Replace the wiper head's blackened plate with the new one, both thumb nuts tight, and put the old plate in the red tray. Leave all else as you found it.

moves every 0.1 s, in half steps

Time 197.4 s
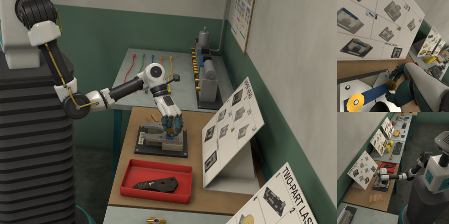C525 R519668575499600500573501432037t515521624i525573625m506572625r490541558l478540553e429647569

R499494501500382497500i499500500
R499496501501382499500r500500503l500500502
R499496501501382499500r500500502l501500502
R497496503503386500500r500500502
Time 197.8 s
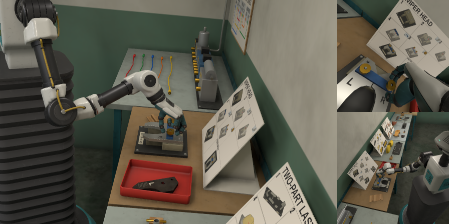C525 R519668574500600499600500508037t515521624i524573625m506573625r490540563l478539557e424640540

R497494503503394500500r500500502
R498494504503400500500r500500502l500500502
R500494503503406500500r500500502
R501496501501410501500
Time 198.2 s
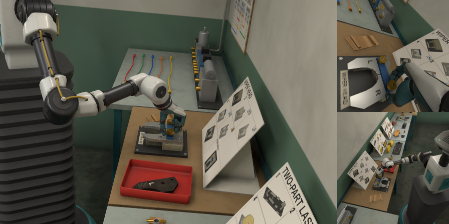C525 R519668574500600499570501571037t515521624i524573625m506573625r490540565l479539559e431625522

R501496501501408501500
R501494501501408501500
R501494501503404500500t500510500i500490500m500490500
R500494503501396501500t500512500i500489500m500488500
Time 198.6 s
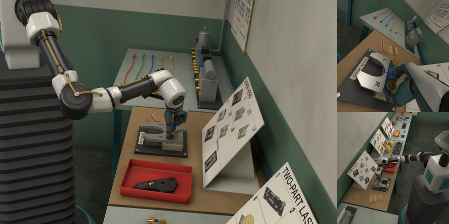C525 R519668574500600499513501599033t515522624i524571625m506571625r490540566l479539560e443623529

R498494504501406501500t500505500i500494500m500495500
R498494504501440501500t500504499i499499499m500499499r500500499l500500499
R497496503500492500500t501513496i499497498m500497497r500500497l501500497
R496496498499552501500t501520494i499494498m500494497
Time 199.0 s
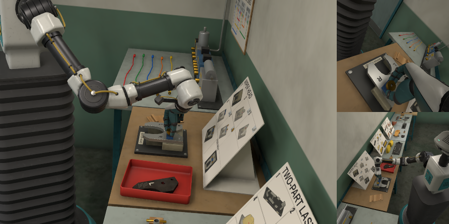C525 R520668575500600500471500596023t516527624i523565625m506565625r490540565l479539559e451624540

R496496498499592501500t500519494r500500497l501501497
R496496501500602500500t501519494i499492498m500492497r500500497l501501497
R497496503499600499500i499491498m500490497
R498496504500596500500r500500497l500500498
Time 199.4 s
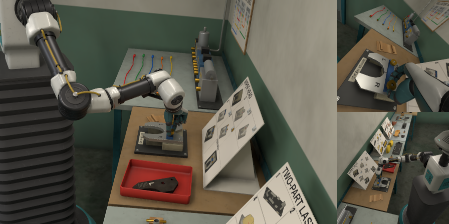C525 R519668574499600499535501594021t514529624i524565625m506566625r490540561l479540555e439622524

R498496504501594499500r500500497l500500498
R500496503500594497500
R500496503499596499500i498493498r500501497l500501498
R500496503499602499500
